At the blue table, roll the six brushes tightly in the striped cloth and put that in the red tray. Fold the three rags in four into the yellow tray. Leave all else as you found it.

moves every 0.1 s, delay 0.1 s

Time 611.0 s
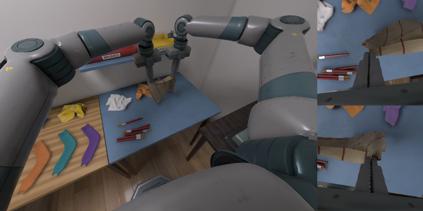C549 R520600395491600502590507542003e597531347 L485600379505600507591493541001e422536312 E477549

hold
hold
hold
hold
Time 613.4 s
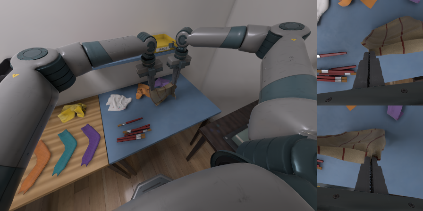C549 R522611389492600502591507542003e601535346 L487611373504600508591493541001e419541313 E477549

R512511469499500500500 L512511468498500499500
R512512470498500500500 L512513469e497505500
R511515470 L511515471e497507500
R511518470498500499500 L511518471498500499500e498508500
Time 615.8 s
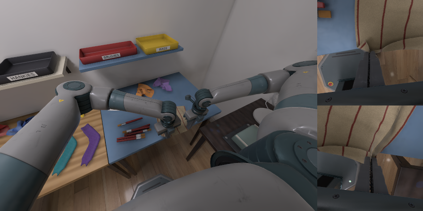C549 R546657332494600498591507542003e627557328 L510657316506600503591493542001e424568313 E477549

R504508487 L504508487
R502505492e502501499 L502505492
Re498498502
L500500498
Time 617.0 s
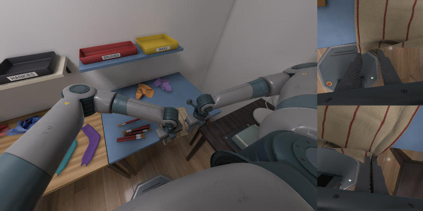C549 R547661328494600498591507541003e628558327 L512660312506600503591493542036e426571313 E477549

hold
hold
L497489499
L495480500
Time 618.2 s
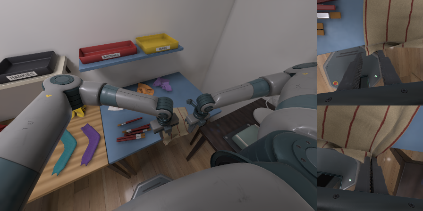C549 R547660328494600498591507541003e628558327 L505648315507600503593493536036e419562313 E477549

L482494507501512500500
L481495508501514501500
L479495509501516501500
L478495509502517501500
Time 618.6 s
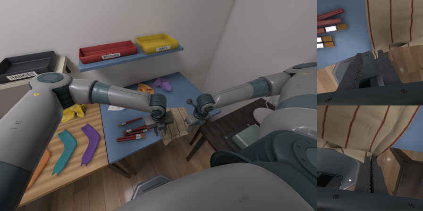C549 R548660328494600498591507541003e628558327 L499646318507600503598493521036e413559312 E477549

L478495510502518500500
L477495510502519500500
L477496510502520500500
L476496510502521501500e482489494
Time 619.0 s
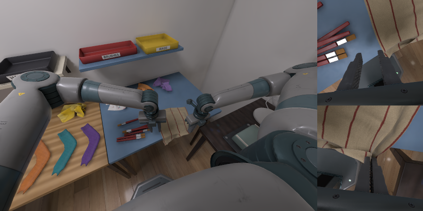C549 R548660328494600498591507541003e628558327 L491645322507600504600493498036e405556310 E477549

L476496511502521501500
L476496511502521501500
L476497511502522500500
L476497511502522500500
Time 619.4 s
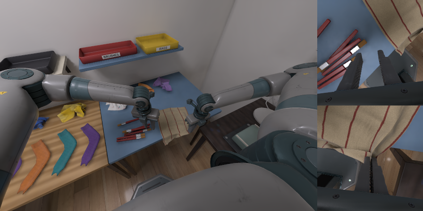C549 R548660328494600498591507541003e628558327 L482644326508600504596494471036e398553308 E477549

L476497511502522501500
L477497511502522501500
L478497510502522501500
L478497510502522500500
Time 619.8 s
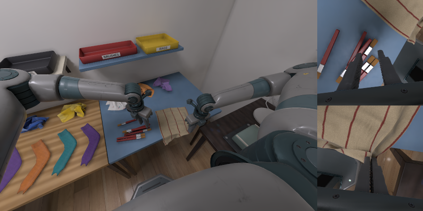C549 R548660328494600498591507541003e629558327 L474643331508600504584495446036e392551304 E477549

L478497509502521500500e485495492
L479497509502520500500
L481497509502519501500
L482498508502518501497
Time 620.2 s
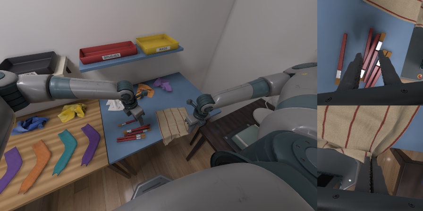C549 R548661328494600498591507541003e629558327 L467643335509599504567497426036e386551301 E477549

L483498507502516501500
L484498506502515500500
L486498506501514500500
L487498505501512500500
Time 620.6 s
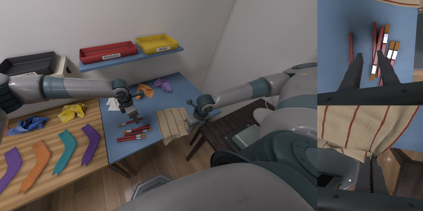C549 R548661328494600498591507541003e628558327 L461643338509599504550499413033e382550299 E477549

L490498504501510500500
L492498503501508500500
L495499502
L497499500
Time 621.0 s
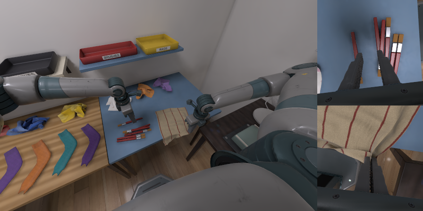C549 R548661328494600498591507541003e629558327 L457642340510599504539500408033e380550297 E477549

hold
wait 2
L492506503500500502500
L483513509499500504497
L475520513498501506500
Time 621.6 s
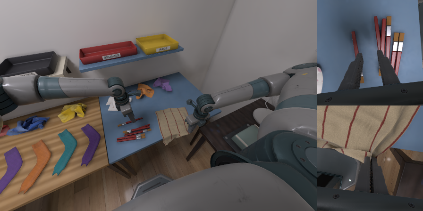C549 R548661328494600498591507541003e629558327 L456643340509599504538500408033e379550297 E477549

L472523515498501506500e506510504
L475524513498501506500e508509505
L481523510
L489520505499500503500
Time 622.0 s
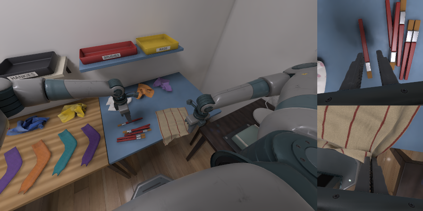C549 R548661328494600498591507541003e629558327 L447651345502600501537500407030e381554298 E477549

L495518502
L499516500
L499515499501500500500
L500512499
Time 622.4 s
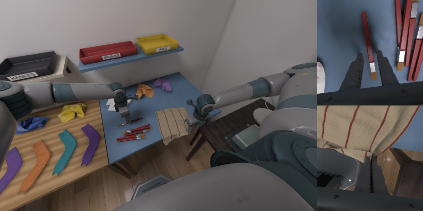C549 R548661328494600498591507541003e629558327 L445658347500600499537499407030e383558299 E477549

L499509498
L500505499
hold
hold
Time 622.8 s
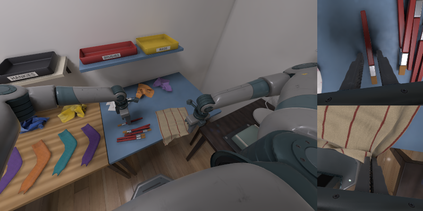C549 R548661328494600498591507541003e629558327 L445662347500600500537500407030e383561299 E477549

hold
L499499499500500500494
hold
L499499499500500500494
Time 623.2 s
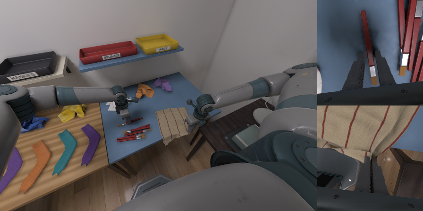C549 R548661328494600498591507541003e629558327 L445662347500600500537500407024e383561299 E477549

hold
L500499499500500500494
hold
L500499499500500500495
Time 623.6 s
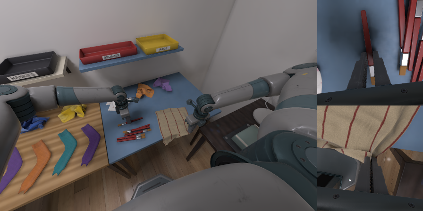C549 R548661328494600498591507541003e629558327 L445662347500600500537500407014e383561299 E477549

hold
L500499498500500500495
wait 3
L501491499
L502483499501501500500
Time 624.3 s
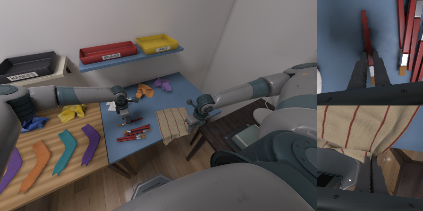C549 R548661328494600498591507541003e629558327 L445662347500600500537500407013e383561299 E477549

L503475499
L504473498500502500500e500481501
L504475498
L503478499
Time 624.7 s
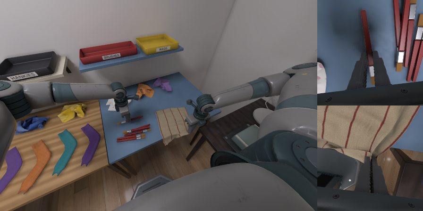C549 R548661328494600498591507541003e629558327 L446655347500600500536500407013e382556299 E477549

L502486499
hold
L500498498
hold
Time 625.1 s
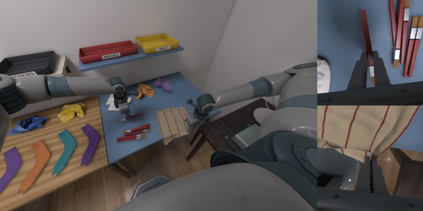C549 R548660328494600498591507541003e629558326 L447649347500600500535500406013e383551299 E477549

hold
R499499499
R498499498 B500498500
R496499497 B500496501
R494499497 B500494501
R492499496 B500492500
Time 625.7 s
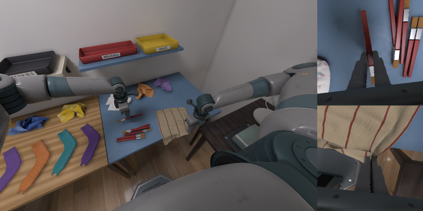C549 R547660328494600498591507541003e629558327 L447649347500600500535500406013e383551300 E477549

R490499495 B500491500
R488499494 B500489500
R486499493 B500488500
R485499493 B500487500
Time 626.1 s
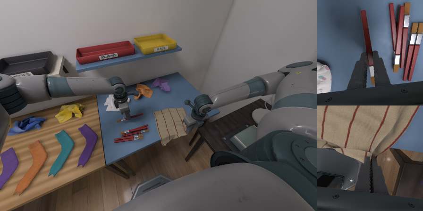C549 R544660327494600498591507541003e625559330 L447649347500600500535500406013e383551300 E477549

R484499492 B500486500
R483499492 B500484500
R483499492e480502516 B500484500
R483500492e480502516 B500484500
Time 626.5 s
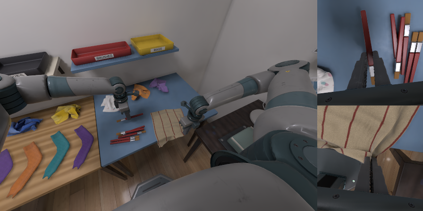C549 R538660324494600498591506541003e620560335 L447649347500600500535500406013e383551300 E477549

R482499491e480502516 B500484500
R482499491 B500484500
R483499492 B500485500
R484499492 B500486500
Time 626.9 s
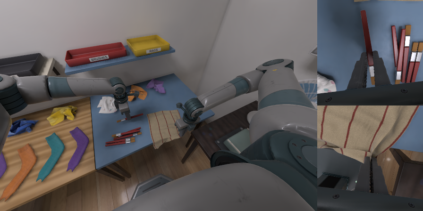C549 R532661322494600498591507542003e612562341 L447650347500600500535500406013e383552299 E477549

R484499492 B500487501
R485499493 B500488501
R487499494 B500489500
R489499494 B500490500
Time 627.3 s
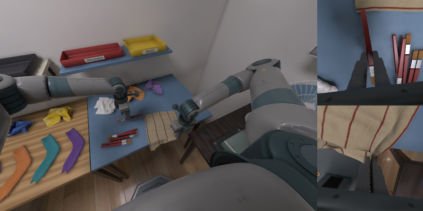C549 R527661319494600498591506541003e605564345 L447650347500600500535500406013e383552299 E477549

R491499495 B500492500
R493499496 B500494500
R494499497 B500496500
hold
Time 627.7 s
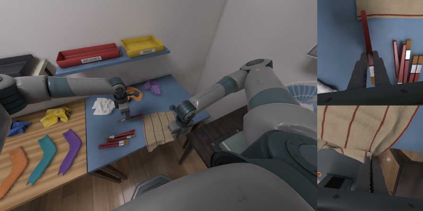C549 R523661318494600497591507542003e601565347 L447650347500600500535500406013e383552299 E477549

hold
hold
hold
hold
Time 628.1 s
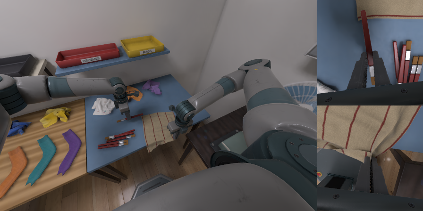C549 R523661318494600497591506541003e601565348 L447650347500600500535500406013e383552299 E477549

hold
hold
hold
L512500498500501500500
L525500498500503500500
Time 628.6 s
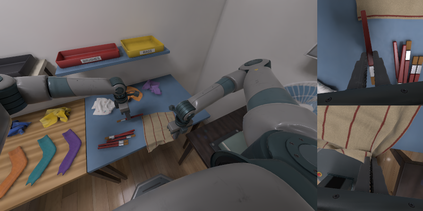C549 R523661318494600497591507541003e601565348 L447650347500600500535500406013e383552300 E477549

L540501498500505500500
L548501499500506500500
L554502499501506500500e542506520
L555503498501506500500e544504519
